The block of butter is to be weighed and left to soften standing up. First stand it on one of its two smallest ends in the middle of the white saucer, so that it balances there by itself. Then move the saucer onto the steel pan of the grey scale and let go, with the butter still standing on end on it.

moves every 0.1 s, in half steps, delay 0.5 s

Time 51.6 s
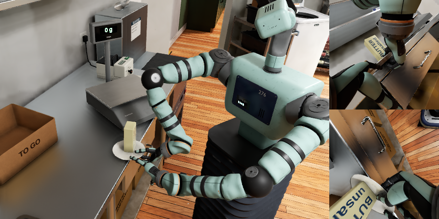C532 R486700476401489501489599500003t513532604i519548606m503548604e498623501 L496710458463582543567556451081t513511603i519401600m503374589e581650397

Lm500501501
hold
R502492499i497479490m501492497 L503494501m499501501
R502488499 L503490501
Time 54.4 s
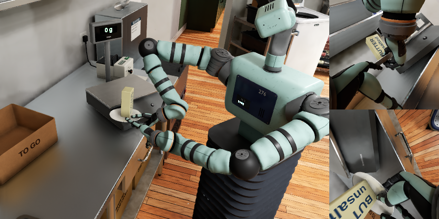C532 R479673502401487501487599500003t513532604i517548606m504548605e492605537 L488684484463582543567556451081t513511603i519401600m502366579e572642405

R503494501t499524487 Lm503512512
Lm503512511
L503498503m503509507
R501494502 L504500505m501504503
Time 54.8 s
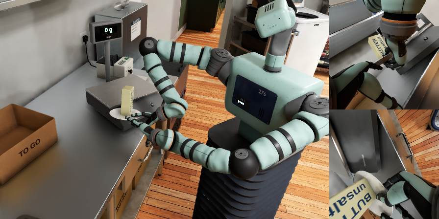C532 R479672502401487501487599500003t514532604i517549606m504547605e492604539 L488683484463582543567556451081t513511603i519401600m503368582e572642406

R501494508 L503500509m500497497
R499494515498500501500t504524488i499480490m500490495 L499498515m499493492
R497496522 L497498522m498492491
R495494529e508504548 L497498528
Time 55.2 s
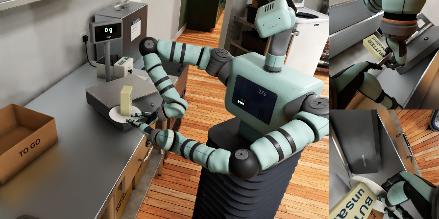C532 R479672503401487501487599500003t511532603i517548605m504549605e492604539 L488683484463582543567556451081t513510603i519401600m505379594e572642406

R494496534500500500500e510504556 L494498534m499499499
R494496538e514502554 L494498538m500501503
R492494540498500501500e518500559 L492498540m501502503
R492492540e522498560 L492496540
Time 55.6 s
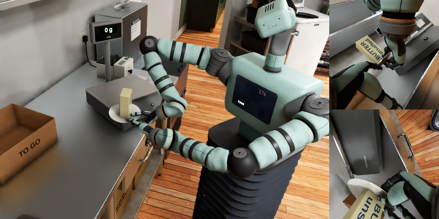C532 R478672505401487501487599499003t510532603i517547605m503549605e492604542 L487683487463582543567556451081t513510603i519401600m504376590e571643408

R492494540e523496558 L492494540
R492496539e523496551 L494496538
R492498534e523500543 L494498534
R495498529498500501500t505525488 L495498529
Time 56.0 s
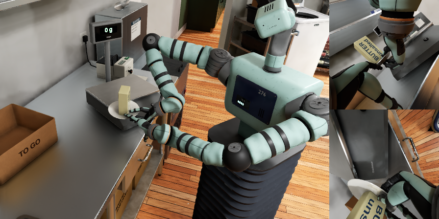C532 R476672513401488501488599499003t510532603i517547605m503549605e495604553 L485684495463582543567556451081t513511603i519401600m503372587e569643415

R497500524 L497502524
R497498518 L498500520
R498500513 L500502513
R501500508500500500500e509508514 L503502508
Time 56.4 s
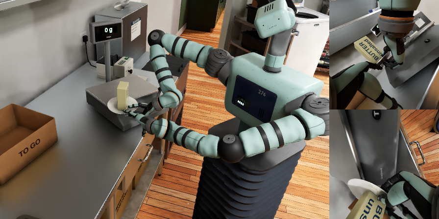C532 R473672522401488501488599498003t510532603i517547605m503549605e500604566 L482684504463582543567556451081t513511603i519401600m504374589e566643424

R502500506 L504500505
R503498503498500501500 L503498503
hold
hold
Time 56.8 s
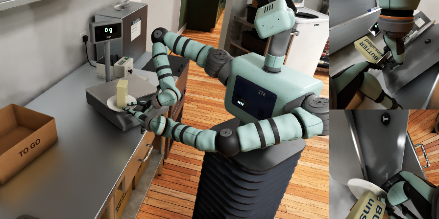C532 R471673527401489501489599497004t511532603i517547605m503549605e504603572 L481685509463582543567556451081t513511603i519401600m504374589e565642431

hold
hold
hold
L508496499
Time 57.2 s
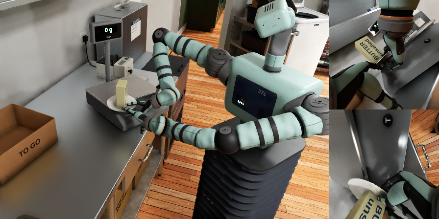C532 R471674528401489501489599497004t511532603i517547605m503549605e505603574 L480686511463582543567556451081t513511603i519401600m504374589e565642434

Rt506525488
L506496498
hold
hold
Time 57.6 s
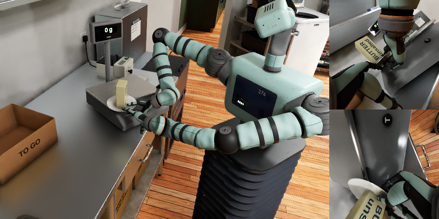C532 R471674528401489501489599497004t511532603i517547605m503549605e505603574 L480686510463582543567556451081t513511603i519401600m504374589e565642434

R504494501498500501500
R503494501496500499500 L503494501
R501494504496500499500 L502492506
R500494506496500499500 L502492506
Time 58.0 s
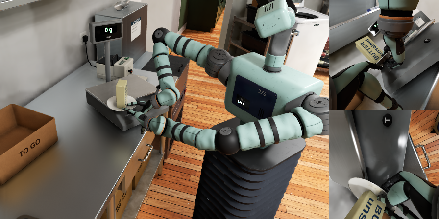C532 R471674528401489501489599497004t511532604i517547605m503549605e505603574 L481686510463582543567556451081t513511603i519401600m504374588e565643433

R498494507 L502492506
R496496508502502499500 L501492504
R494494508502506499500 L503490501
R494494508501510497500 L506490498
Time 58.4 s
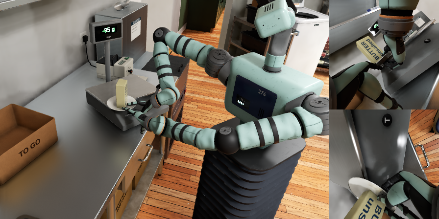C532 R471674528400490501490599495004t512532604i517547605m503549605e506603575 L480685511463582543567556451081t513511603i519401600m504374588e565642434

R494494506501514496500 L508490491
R495496504501516496500 L511488482
R495496504503520497500 L515486468
R492494503503522497500 L520484458
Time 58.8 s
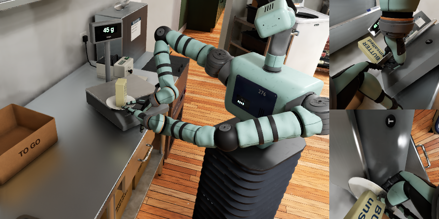C532 R470674530400491503491599494003t512532604i517547605m503549605e507602577 L480684512463582543567556451081t513511603i519401600m504374588e565641435

R492494501503522497500 L523482448
R493496498504522499500 L523482444
R495496497504522499500 L525482441
R497496497502522499500 L523480442
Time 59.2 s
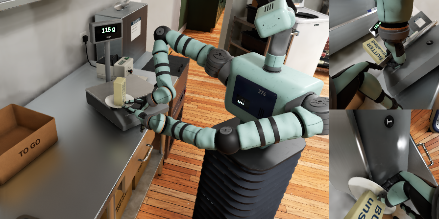C532 R468674532401495514494600495003t512532604i517547605m503548604e506601576 L481683509463582543567556451081t513511603i519401600m504374588e565641432

R497496497502520499500 L520482447
R499496496502516499500 L519484456
R501494497502510499500 L516488467
R501494497502506499500 L512490479
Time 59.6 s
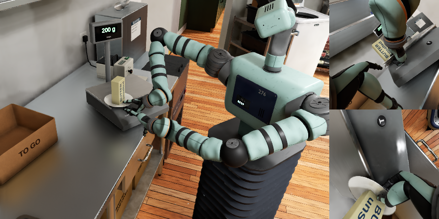C532 R465674533405496532496600499003t512532604i517547605m503548604e502603569 L485679495463582543567556451081t513511603i519401600m504374588e569642415

L508492491
L503496497
hold
hold
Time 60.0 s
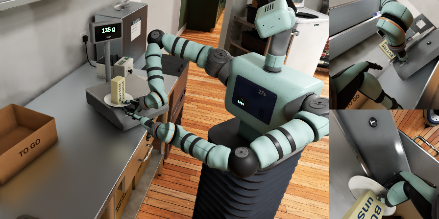C532 R465674533410497543497600501003t512532604i517547605m503548604e500603565 L488676486463582543567556451081t513511603i519401600m504374588e571640406

hold
hold
R504498499t502514495i500489496m501496498 L508494491
Rt500499500i500499500m500499500 L512492479
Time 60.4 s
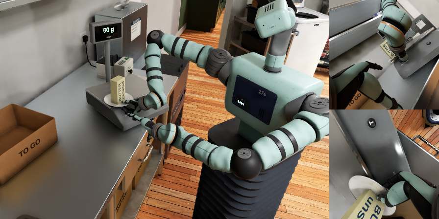C532 R464674533411497545497600502003t512532604i517547605m503548604e499603564 L489676484463582543567556451081t513511603i519401600m504374588e572639403

Ri500501500m500501500 L518486465
R504496499499500496500t500499500i499501500m500502500 L520482447
R504494499496500493500t500499500i499502500m500502500 L526478432
R506494498494500489500t500498500i500503500m500503500 L530476425
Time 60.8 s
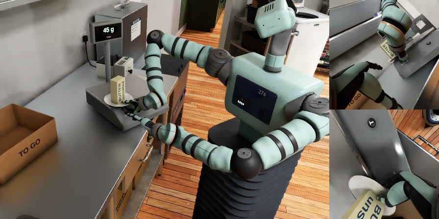C532 R464674533411497545497600502003t512532604i517547605m503548604e499603564 L489676484463582543567556451081t513511603i519401600m504374588e572639403

R508494497493500485500t500493500i500508499m500506500 L531472422
R509492497491500486500i500506499 L530474427
R509492497491500486500 L527476434
R509494497494500487500i500501500 L523480444
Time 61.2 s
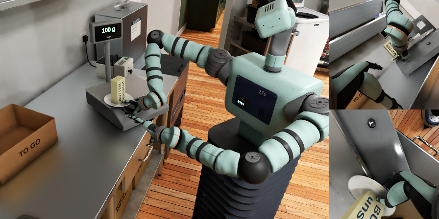C532 R465674533410499545499600501008t512529604i517549606m503550605e499603564 L492673474463582543567556451081t513511603i519401600m504374588e575636396

R506494498 L516486459
L511490475
L507494489
hold
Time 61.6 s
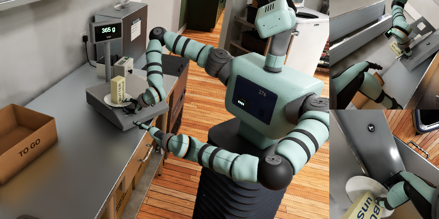C532 R466674532411511544509599495020t512523604i517556605m503555605e501601567 L499668458462582543567556451081t513511603i519401600m504374588e583627383

hold
hold
hold
hold
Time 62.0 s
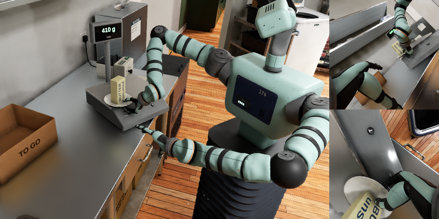C532 R466674532412515544514599493021t512522604i517556605m503556605e502599569 L501666450463582543567556451081t513511603i519401600m504374588e587619378

hold
hold
R506496498499500498500
R509496497 L503498501
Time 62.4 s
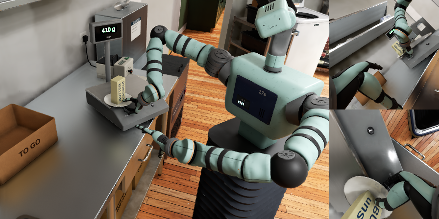C532 R466674532412515544514599493021t512522604i517556605m503556605e502599569 L501666450463582543567556451081t513511603i519401600m504374588e587619378

R516494492499500498500
R522492489499500496500 L502496499
R527490485496500495500
R530490484496502493500
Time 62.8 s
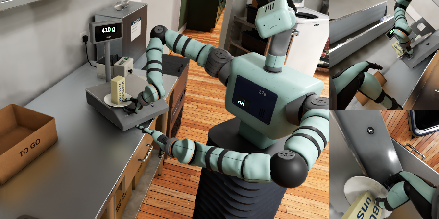C532 R466674532412516544514599493021t512522604i517556605m503556605e502600569 L501666450463582543567556451081t513511603i519401600m504374588e587619378

R528490484496504493500
R522490484495506491500
R509488484492514490500
R499488485491520491500e495486485
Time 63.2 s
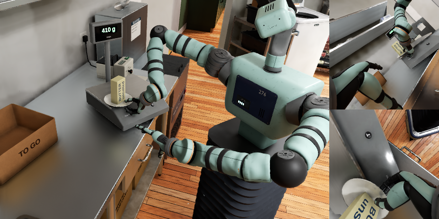C532 R470673530412518544517598492021t512522604i517556605m503556605e502599568 L501666450463582543567556451081t513511603i519401600m504374588e587619378

R491488486488524489500e496486482
R485488486487528487500
R483488487487530487500
R484488489485530488500
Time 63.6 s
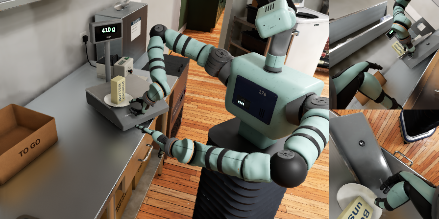C532 R475672526415526546522597487021t512522604i517556605m503556605e502598567 L501666450463582543567556451081t513511603i519401600m504374588e587618378

R484488489485530488500
R484486489485530488500
R483486487485530488500
R484488489488528489500
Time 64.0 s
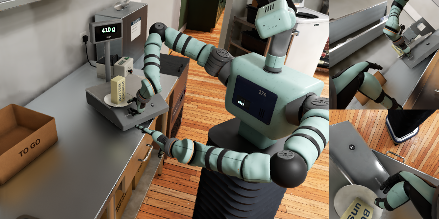C532 R472670524429538559527593474021t512522604i517556605m503556605e501595564 L501666450463582543567556451081t513511603i519401600m504374588e587619378

R485490492488526489500
R486490496491522491500
R491492503494514494500
R494494508495508497500
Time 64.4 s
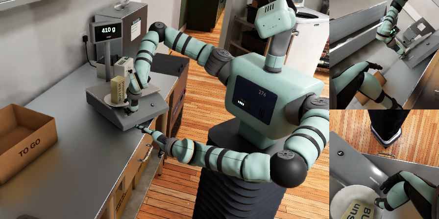C532 R469669521448551569528586457021t512522604i517556605m503556605e501594563 L501666450463582543567556451081t513511603i519401600m504374588e587619378

R496496512
R498496513
R500496513
R498496513
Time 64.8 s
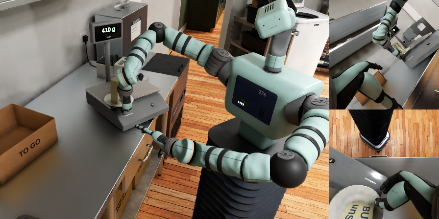C532 R465667520466560572525580445021t512522604i517556605m503556605e500594561 L501666450463582543567556451081t513511603i519401600m504374588e587619378

R497496516
R496496520
R495498523i501500500
R494498525
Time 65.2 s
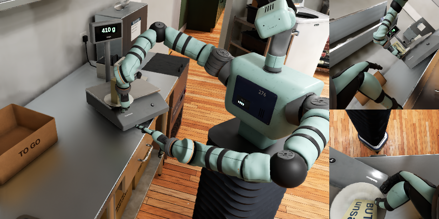C532 R464667523468562572524579443021t512522604i517556605m503556605e501594563 L501666450463582543567556451081t513511603i519401600m504374588e587619378

R495496523
R495496523
R495496523
R495496523
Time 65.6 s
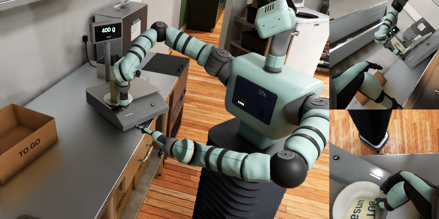C532 R462667527468562572525579443021t512522604i517556605m503556605e502594565 L501666450463582543567556451081t513511603i519401600m504374588e587619378

R495496523
R494496525i499500500
R494496525
R495496523
